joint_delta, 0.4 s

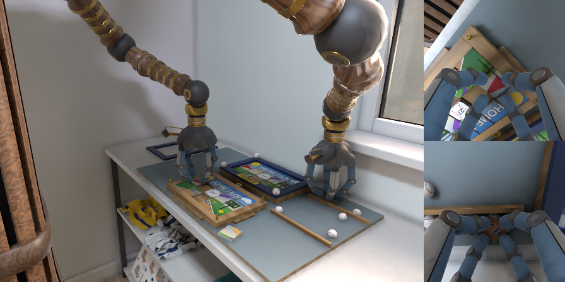R joints 32 61 -105 62 67 -62 -4, 760 -216 35, 5 0 -100, 73 68 4, 28, tips 0 -23 176, 25 0 177, 0 25 178, -26 -1 178. L joints 45 58 -123 110 47 -75 -10, 462 96 57, 0 0 -100, 1 100 0, 38, tips 0 29 179, 29 0 178, 0 -29 178, -29 0 178. Torso joints 535. Base. Camera -50 -713 488, 55 78 -31, 82 -58 0

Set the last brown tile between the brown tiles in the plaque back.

R495502503493508492491484t500508497i486500494m500484493r516501493 L503504502506504497499502t500501500i501500500m500499500r498500500 B500500500
